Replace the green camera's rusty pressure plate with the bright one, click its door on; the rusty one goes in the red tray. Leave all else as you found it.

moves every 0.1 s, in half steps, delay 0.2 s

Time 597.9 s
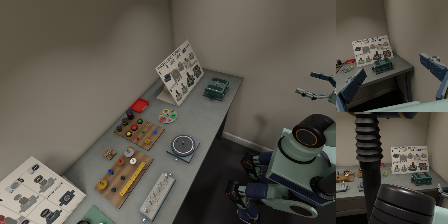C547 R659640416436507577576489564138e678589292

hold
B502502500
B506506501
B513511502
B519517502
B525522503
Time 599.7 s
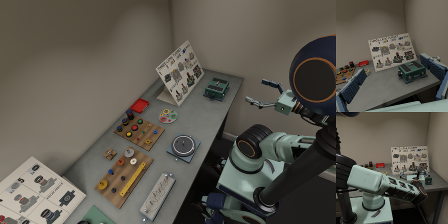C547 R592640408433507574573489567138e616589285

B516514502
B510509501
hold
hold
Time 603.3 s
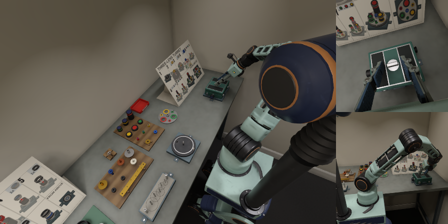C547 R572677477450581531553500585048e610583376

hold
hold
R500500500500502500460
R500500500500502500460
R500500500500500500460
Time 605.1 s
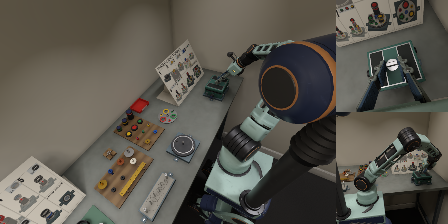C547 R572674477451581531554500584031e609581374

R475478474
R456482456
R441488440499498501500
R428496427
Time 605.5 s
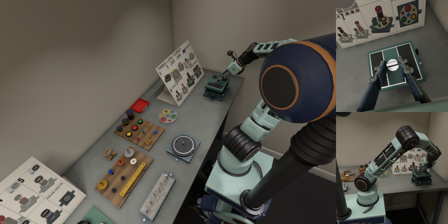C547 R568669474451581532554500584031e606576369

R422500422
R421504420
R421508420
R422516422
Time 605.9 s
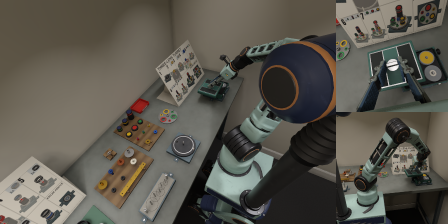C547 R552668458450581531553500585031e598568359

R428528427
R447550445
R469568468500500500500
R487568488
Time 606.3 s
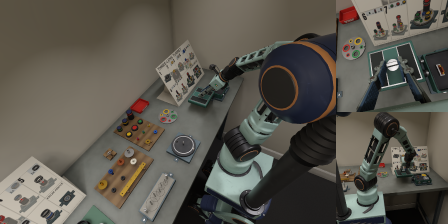C547 R536673442450581531553500585031e592564354

R497560494
R501544499
R500528500
R500512500
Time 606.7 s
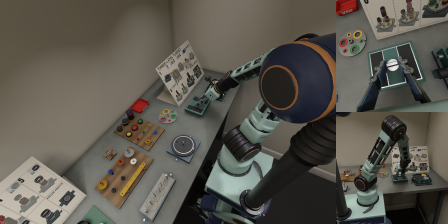C547 R533688439450581531553500585031e599570364

hold
hold
R501504499500500500513
hold
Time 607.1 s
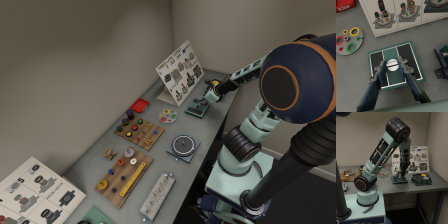C547 R533690440450581532553500585031e599570365

R500500500
R501494501
R501480501499500499500
R506466503
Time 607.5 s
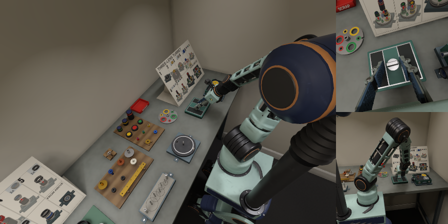C547 R533690439450581532553500585044e600570364

R523460516497500500500
R548464534
R565472550
R571480559
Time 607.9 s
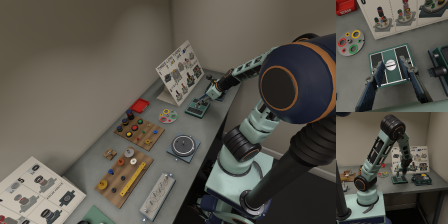C547 R539682443450581530554501584044e596567359

R576482565
R574484567
R570484563500500497500
R561484555
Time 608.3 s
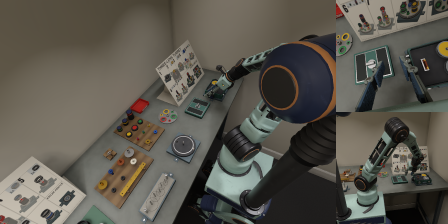C547 R555678457450581530553502585044e602571364

R552486546
R542490537503502500500
R523494522
R506498508501500499500
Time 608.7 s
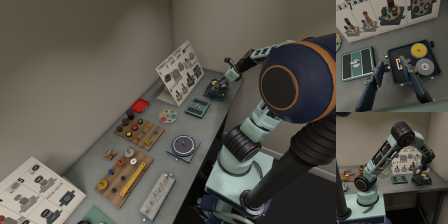C547 R567675467451582530553501585044e606575368

hold
hold
R494516503500500500472
R490532507
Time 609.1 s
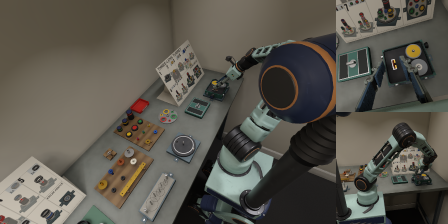C547 R568675468451582530553500585044e606576369

R490532507
R496522502
R500512500
R500506500
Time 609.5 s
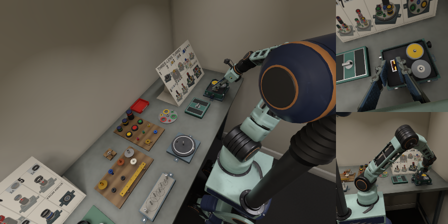C547 R566681469451582530553501585016e607578372

hold
hold
R500500500501500499484
hold
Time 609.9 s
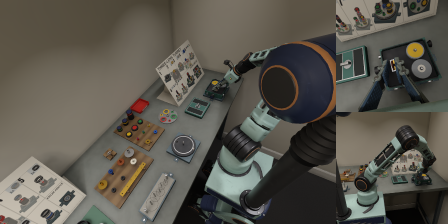C547 R566681469451582530553500585016e608579372

hold
R500500500
hold
hold
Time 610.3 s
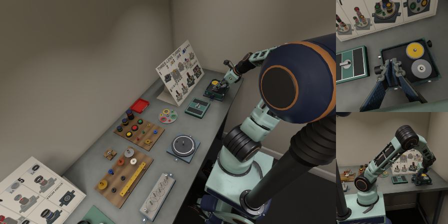C547 R566681469452582531553500585003e607579372

hold
R500496500
R500490500
R500484500
R499480499500502500500
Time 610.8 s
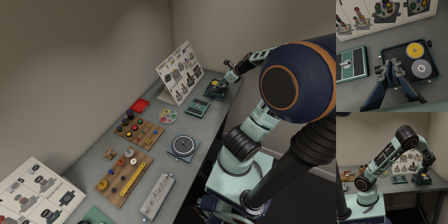C547 R566681469452582531553500585003e607578372

R493470496501504499500
R484462491504506496500
R465454481505510491500
R445448473507514490500
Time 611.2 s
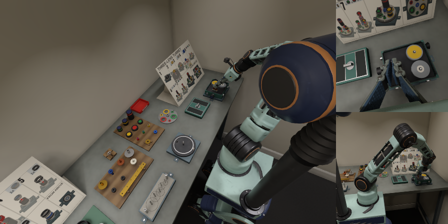C547 R565675468453582532555498584003e603574368

R430446467507514487500
R418450464507512487500
R411460466505510489500
R407466468505510489500
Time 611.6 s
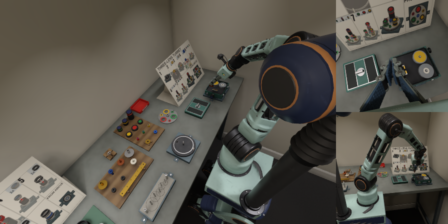C547 R552664462464584541562489578003e582561356

R404470471505508491500
R403476472504508493500
R400482475504506493500
R400486481503504494500e455502477
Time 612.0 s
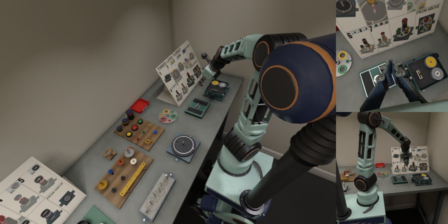C547 R531656455474584547567481572003e557557344

R399490485503502497500e460504487
R399494488503502497500e437508488
R398500489501500499500e423514488
R396506491e422518493
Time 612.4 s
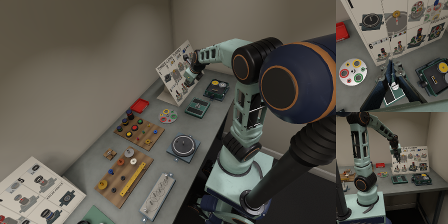C547 R509654451479584549568476570003e544558339

R398512492500496503500
R394514494499494504500
R395518498497494506500
R395522501497494506500
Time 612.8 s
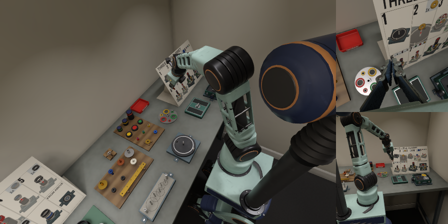C547 R486655449478584549567476570003e527562339

R395528503497492509500
R398532506496490510500
R403536510493488513500
R404540512493486516500
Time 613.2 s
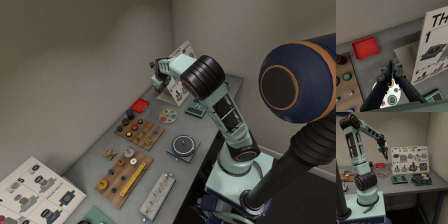C547 R463661449472585546564481574003e514569344

R413544511493486516500e481524561
R423548512491486516500
R441546510491488516500
R461542510492490514500
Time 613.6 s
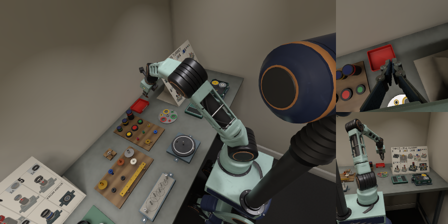C547 R443671451461584537558491581003e507576357

R482524505496492510500
R494508503
hold
hold
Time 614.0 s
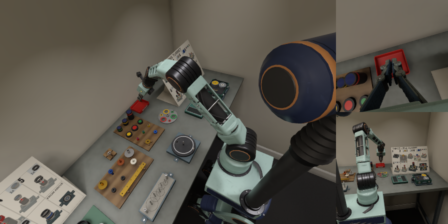C547 R436678453452582530553500585003e507579365

hold
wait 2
R503500500
hold
hold
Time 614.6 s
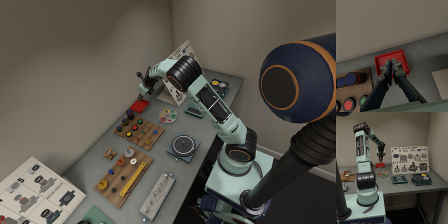C547 R436678453452582530553500585003e507579365

hold
R493518504
R488538507
R490548507
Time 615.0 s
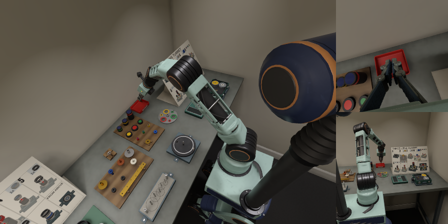C547 R435679453452582530553500585003e507579365

R493540504
R499528501
R500518500
R500510500
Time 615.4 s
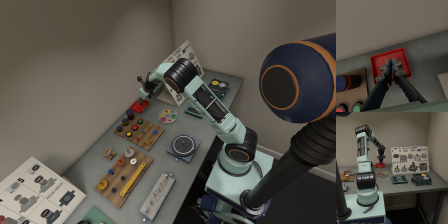C547 R434688454452582530553500585003e504583369

R500506500
hold
hold
R500500500500500500518
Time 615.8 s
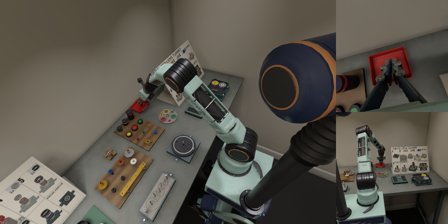C547 R434690454451582530553500585003e504584370

hold
R500498500
R500492500
R498476496500502506500
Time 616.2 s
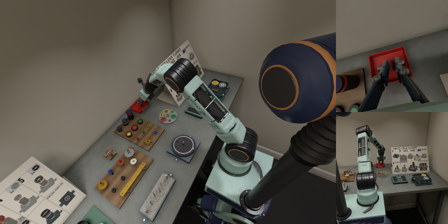C547 R434690454451582530553500585024e504584370

R494458489499506513500
R488444469498512520500
R477438446495518528500
R469440425491524530500
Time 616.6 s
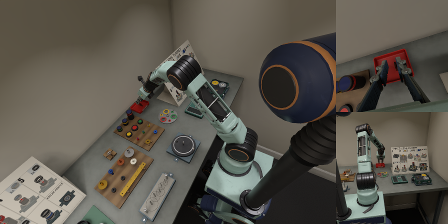C547 R432681451446577532557506582024e510578367

R466446413487528529500
R462456406484528523500
R462464404479530519500
R460476402478530515500
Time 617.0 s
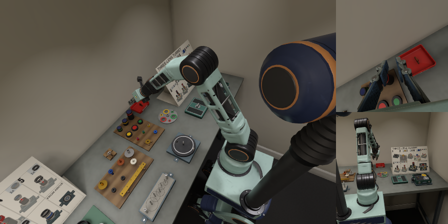C547 R425669433437568538569526568024e520569359

R459482398476530513500e521488484
R459488401478530509500e514494497
R459494398478532506500e497500492
R456502398477532504500
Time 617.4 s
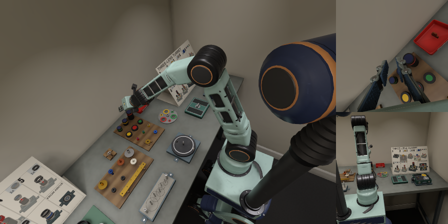C547 R416665411439568541578543545024e524566354

R457508400477532501500
R457512402479532496500
R459518401478534491500
R460524408478534485500
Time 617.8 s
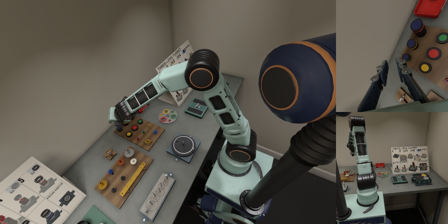C547 R407666389449575543586549516024e517568350

R463526416478534482500
R469526427478534479500
R474526434479532478500
R477528443479530478500
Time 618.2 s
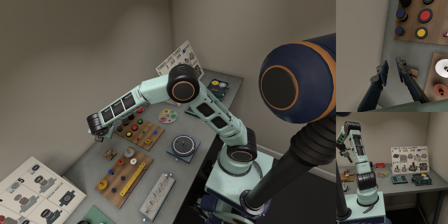C547 R399671370471587539591538485024e501579348

R479528453479528478500
R482526461478528479500e431594504
R483524465478528479500e432608508
R488522478480524481500e441610502
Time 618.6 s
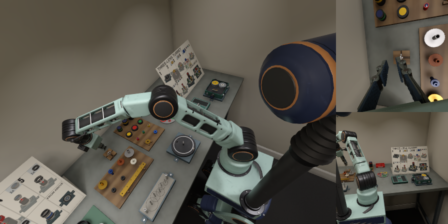C547 R395677359494596528590517460024e485597347

R493518488482522484500e449614488
R497512494488514489500
R500506500496506496500
R500498503
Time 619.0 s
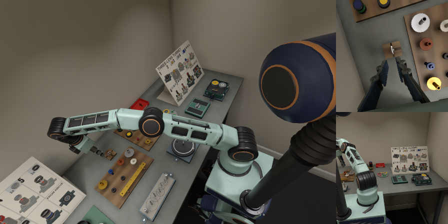C547 R393681355510598515584500445024e474620346

hold
R499500501501500501494
R509508511
R523516525500500500500
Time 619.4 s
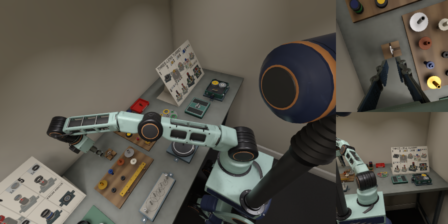C547 R393681355510598514583500445022e474620346

R529526530e526458554
R525532523e520474546
R515530514e511488529
R506520505500502500500
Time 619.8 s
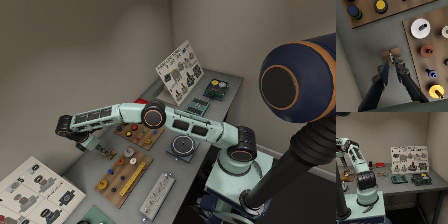C547 R398687360510598515583500445018e479612355

R501512501
R500508500
R500504500
hold
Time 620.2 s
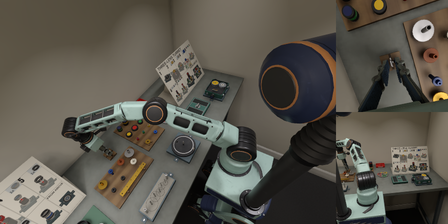C547 R399690361510598515583500444018e479612357

R500500500
hold
R500500500500500500482
R500500500
hold
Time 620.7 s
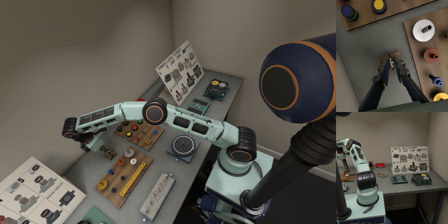C547 R399690361510598515583500444017e479612357

hold
hold
hold
hold
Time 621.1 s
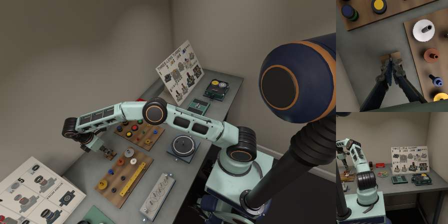C547 R399690361510598515583500444003e479612357

R500496500
R500492500
R500486500
R500484500
R501474501499494501500
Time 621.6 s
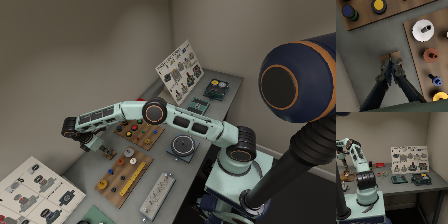C547 R399689361510598515583500444003e479611357

R504462501494486503500
R517444508489476503500
R532432516485464505500
R553430528482454505500
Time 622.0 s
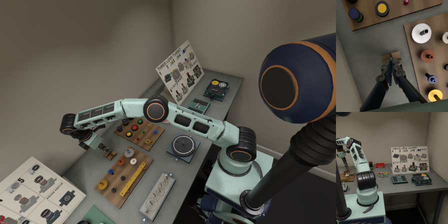C547 R400682361507599513587500450003e483605360

R572436537480448503500
R582450544482446499500
R588460547483448498500e581462568
R591472549486452495500e577476567
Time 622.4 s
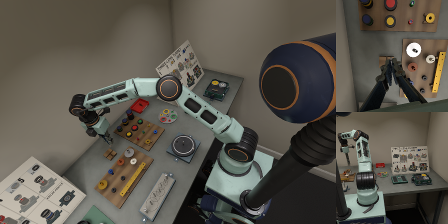C547 R412668368501600502599499484003e501589374

R595478554487454493500
R594482552490456493500
R592486554493460493500
R592490556496464493500
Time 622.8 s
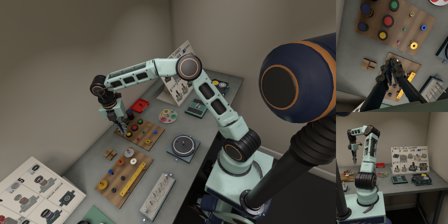C547 R432662379505600493598497520003e519583385

R592494556497466494500
R595496556498466496500
R592496556500468497500
R591498558503472497500e572482505
